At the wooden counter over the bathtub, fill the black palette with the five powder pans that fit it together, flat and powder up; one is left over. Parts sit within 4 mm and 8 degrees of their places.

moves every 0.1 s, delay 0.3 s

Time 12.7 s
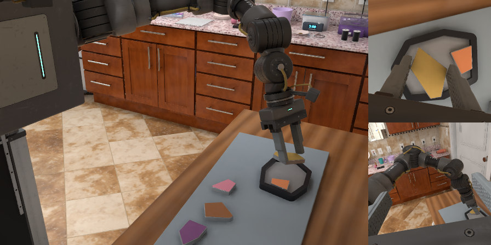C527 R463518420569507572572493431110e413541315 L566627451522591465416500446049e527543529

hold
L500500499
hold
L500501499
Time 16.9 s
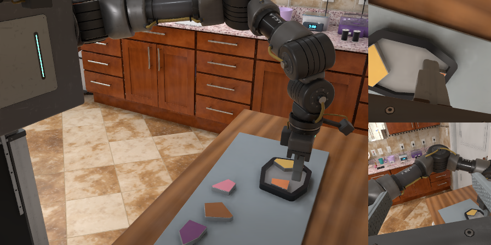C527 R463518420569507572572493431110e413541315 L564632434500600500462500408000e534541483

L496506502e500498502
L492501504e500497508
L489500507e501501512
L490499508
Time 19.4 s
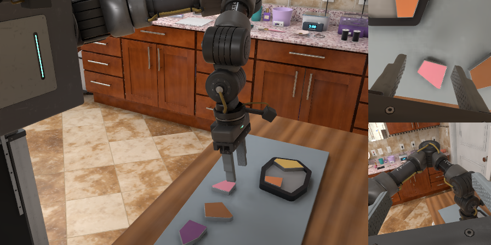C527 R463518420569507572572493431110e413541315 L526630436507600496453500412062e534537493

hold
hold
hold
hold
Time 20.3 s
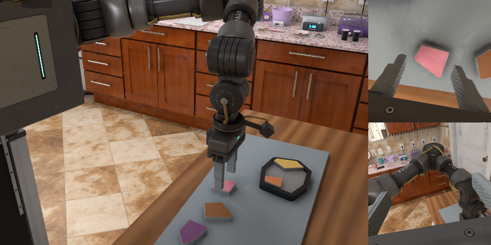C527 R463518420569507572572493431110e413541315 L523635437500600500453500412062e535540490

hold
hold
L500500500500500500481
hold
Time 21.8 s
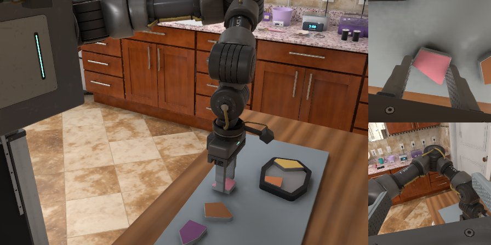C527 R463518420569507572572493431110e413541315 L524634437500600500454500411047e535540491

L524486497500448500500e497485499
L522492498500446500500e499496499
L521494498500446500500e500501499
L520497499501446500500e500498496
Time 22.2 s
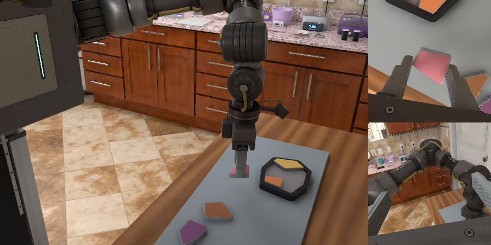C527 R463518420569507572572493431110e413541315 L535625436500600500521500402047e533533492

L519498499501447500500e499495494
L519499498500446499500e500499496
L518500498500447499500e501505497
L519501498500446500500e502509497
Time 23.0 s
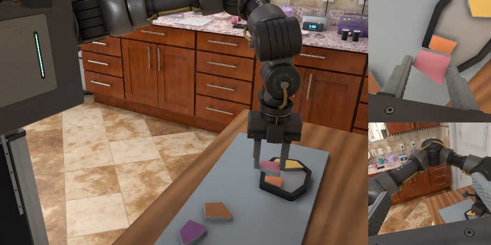C527 R463518420569507572572493431110e413541315 L551624434500600500599500516047e534534489

L518507499500447500500e501508491
L517508499500454500500e501506490
L514509499500462499500e501508491
L510510499500474499500e501509494
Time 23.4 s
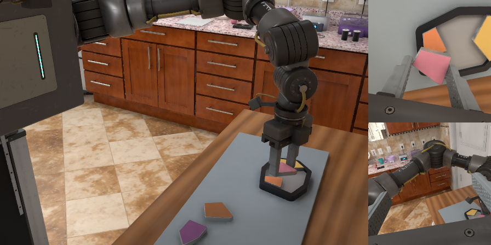C527 R463518420569507572572493431110e413541315 L557626434499600500568500574047e534537486

L506511499500486500500
L503507500500494500500
hold
hold
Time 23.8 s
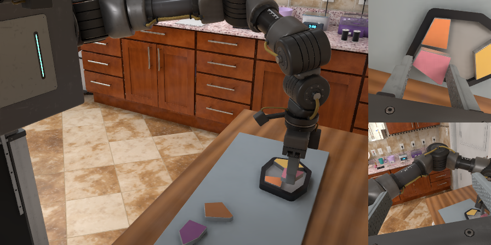C527 R463518420569507572572493431110e413541315 L562630433500600500534500594047e534540483

hold
hold
L500502499
L500505499
L500506500
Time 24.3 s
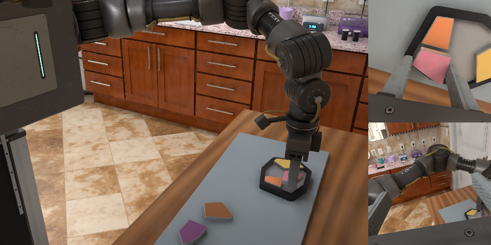C527 R463518420569507572572493431110e413541315 L562631433500600500532500595047e534540483

L500506500
L500506500
L500506500
L500506499
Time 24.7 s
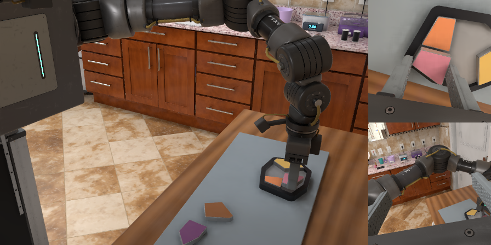C527 R463518420569507572572493431110e413541315 L562633433500600501532500595047e534542483

L499505498500501500500
hold
L499500499500501500500
hold
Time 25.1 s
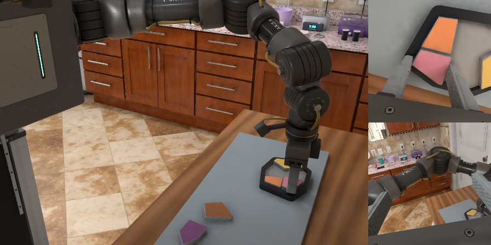C527 R463518420569507572572493431110e413541315 L562635433500600501532500595047e535543482

hold
L500500500500500500510
L500500500500500500506
hold
hold
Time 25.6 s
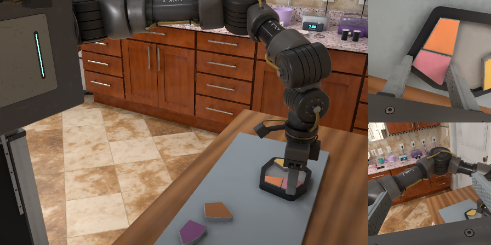C527 R463518420569507572572493431110e413541315 L562635433500600501533499594047e534543482

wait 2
L497490497498500498500
L493481494496502495505
L486476488492508489500
L478478482488515482500
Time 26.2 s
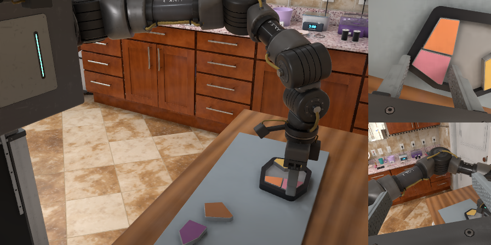C527 R463518420569507572572493431110e413541315 L562635432501600500533500594053e535543483

L469480475488524478500e498487525
L463483471491532477500
L455488468500540480500
L451492467508544484500
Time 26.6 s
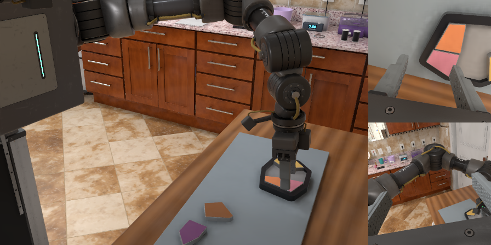C527 R463518420569507572572493431110e413541315 L555627427518598487547504588058e534538493

L450497468513545486500
L450501470515545488500e491486447
L449505471517545492500
L450507473519544497500
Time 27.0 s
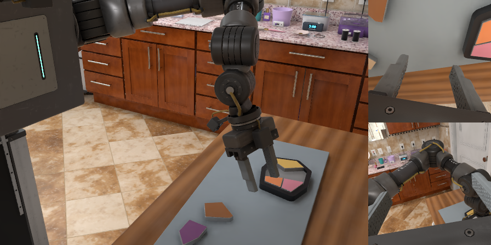C527 R463518420569507572572493431110e413541315 L537622414531591474586485549058e533533483

L453512477521540504500
L458514481521535511500
L466515485519527514500
L475515490514519513500
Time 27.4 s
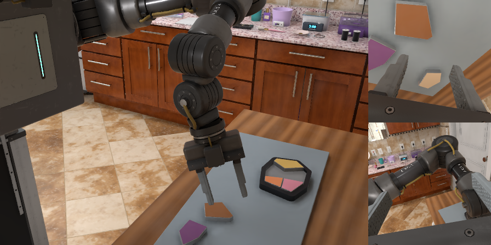C527 R463518420569507572572493431110e413541315 L517624403525595479595472485058e528530461

L485515495508510509500e493508482
L492513498504505506500
L497508499
hold
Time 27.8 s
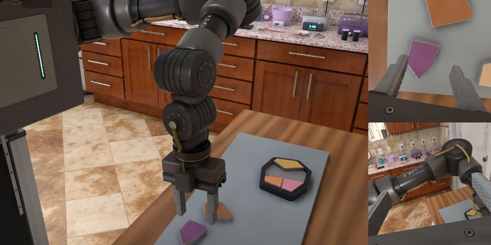C527 R463518420569507572572493431110e413541315 L504630397503600497586496448058e523534449

hold
hold
L500505501
L500510501
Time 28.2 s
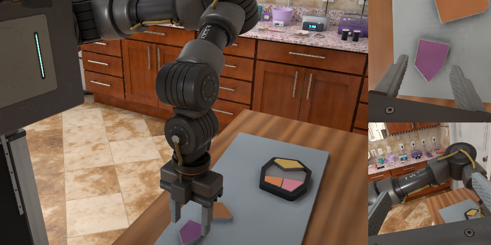C527 R463518420569507572572493431110e413541315 L503633397500600499584500446058e523535448

L501511501501500500500
L501508500
hold
L499502500
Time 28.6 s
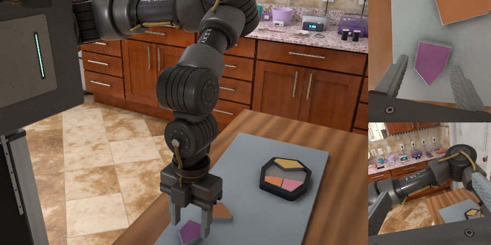C527 R463518420569507572572493431110e413541315 L503636397500600500584500446058e523537447

hold
L500500500500500500481
hold
hold
hold
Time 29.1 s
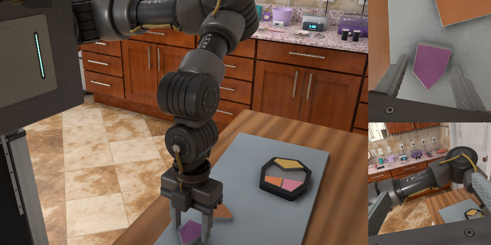C527 R463518420569507572572493431110e413541315 L503638397500600500584500446058e523538447

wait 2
L502491502500500500495
L506481506500502500500
L518473518500514500500
L530471530500528500500
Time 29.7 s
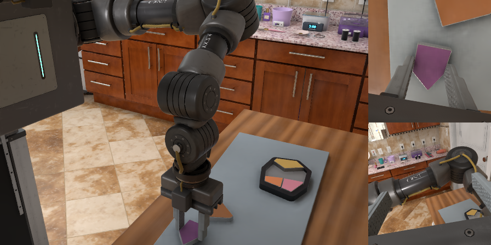C527 R463518420569507572572493431110e413541315 L503637397500600500584500446042e523538447

L536477537500541500500e511474543
L536485537500549500500e508478540
L534491534500553500500
L532493531500554500500e508494537
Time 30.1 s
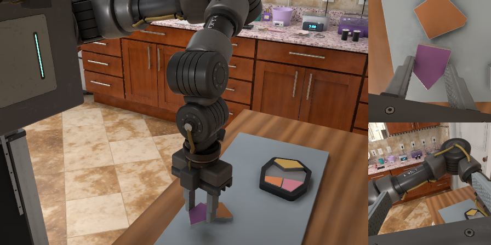C527 R463518420569507572572493431110e413541315 L512627405500600500568500426042e527528460

L531496530501554499500e508501534
L531498531501554499500e508506533
L531500531500554500500e506506532
L530501530500554500500e505507530
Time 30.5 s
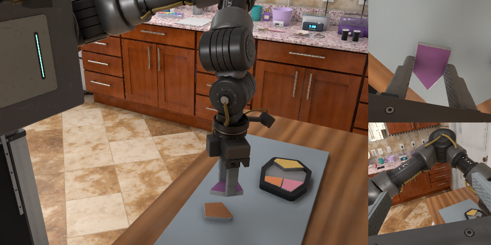C527 R463518420569507572572493431110e413541315 L527623420500600500491500400042e530525475

L530502529500555499500e504508529
L530503529500555499500e503507527
L529505529500554500500e502508526
L529507529500553500500e502510524
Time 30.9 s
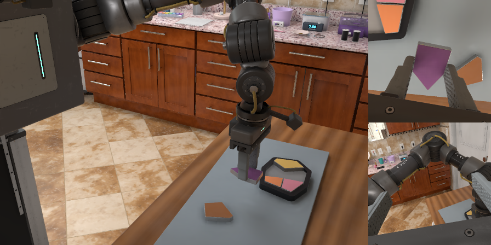C527 R463518420569507572572493431110e413541315 L539623433500600500425500434042e532528488

L527509526500547499500e502513521
L523510522500538499500e502512515
L516510516500526499500
L509510510501514500500
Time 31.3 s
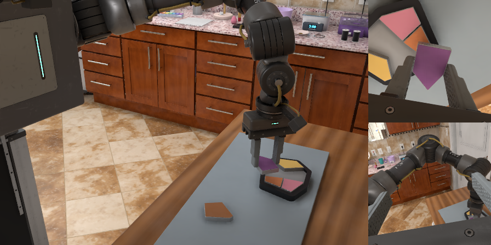C527 R463518420569507572572493431110e413541315 L550626443500600500400500492042e533532497

L504507504
hold
hold
hold
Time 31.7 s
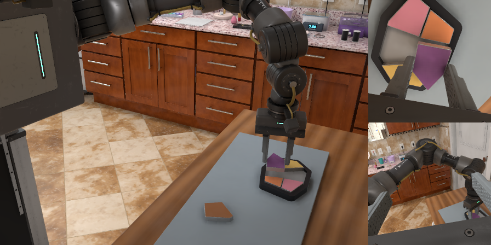C527 R463518420569507572572493431110e413541315 L556630449500600500403500524042e533535500

hold
hold
L499502500
L499505500
L499507500499500500500
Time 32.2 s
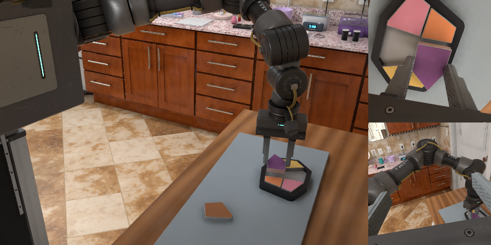C527 R463518420569507572572493431110e413541315 L556630449501600500403501524042e533535500

L500507500
L500506500
L500506500
L499506500500501500500e501508502
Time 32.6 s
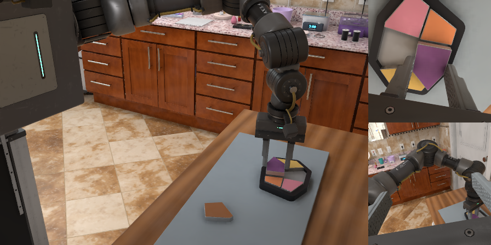C527 R463518420569507572572493431110e413541315 L556633449500600499403501524042e534536500

L499505500e501510503
L500503500500501500500e501508500
L500501500
hold
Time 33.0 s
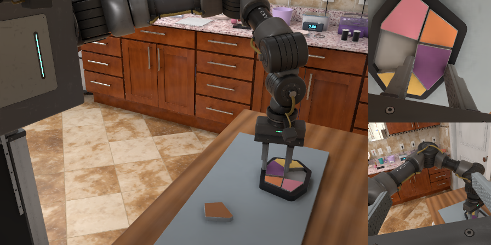C527 R463518420569507572572493431110e413541315 L555635449501600499403501525042e534539500

hold
hold
L500500500500500500510
L500500500500500500506
hold
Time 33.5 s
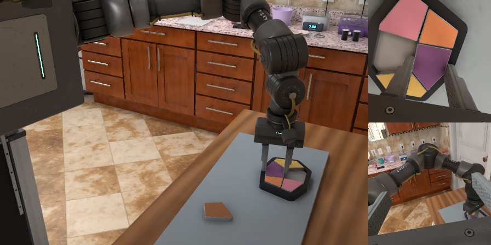C527 R463518420569507572572493431110e413541315 L555635449501600499403501525042e534540500

hold
hold
hold
hold
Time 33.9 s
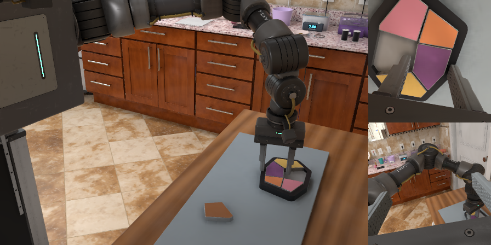C527 R463518420569507572572493431110e413541315 L556636449500600499403501525048e534540500

hold
L497490498500500498500
L494480493499499494519
L487475483496495487500
L479476475492490481500
L471480466487485481500
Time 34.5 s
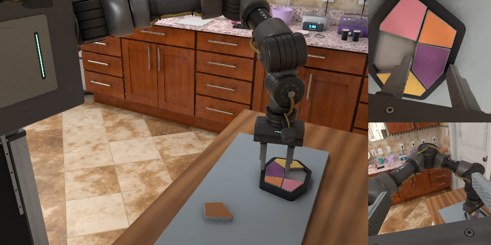C527 R463518420569507572572493431110e413541315 L555632448504600499403504525048e534538501

L465485459483482486500
L461493456480480493500e501497472
L459498455479480498500
L457504456480480505500
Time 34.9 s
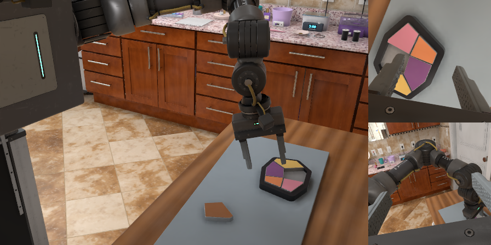C527 R463518420569507572572493431110e413541315 L544624435529595486405530504067e533535499

L456509457482481512500
L461516464486485517500
L470519474491490519500
L482519485495495515500
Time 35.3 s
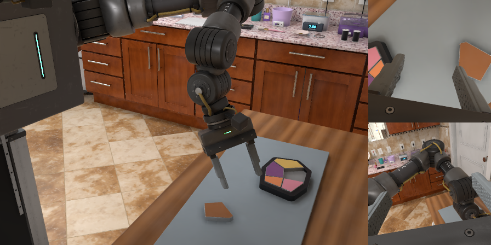C527 R463518420569507572572493431110e413541315 L527625417531590469407522470067e534537485

L492515494498499508500e501511500
L497509499
hold
L500500500500500500500
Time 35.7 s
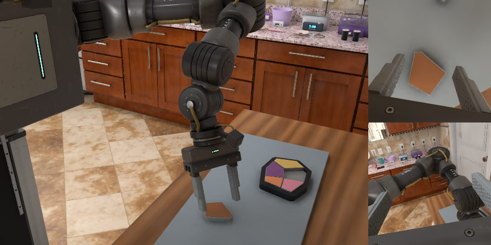C527 R463518420569507572572493431110e413541315 L518632409516592464408501460067e535544483

hold
hold
L501505500
L500509500
L500510500
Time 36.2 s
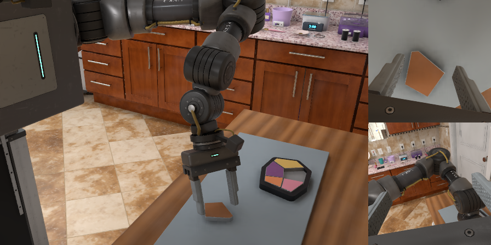C527 R463518420569507572572493431110e413541315 L518633409516592464408500460067e535544483

L500508500
hold
L500502500
hold
